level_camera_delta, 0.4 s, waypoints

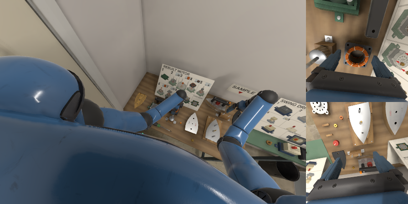R 570 691 265, 0 100 0, -91 0 42, 94. L 190 852 374, 0 100 0, 45 0 89, 94. Base. Camera 903, 0 89 46, 100 0 0

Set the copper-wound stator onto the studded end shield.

R500500500 L500524500500500500500 B500500500
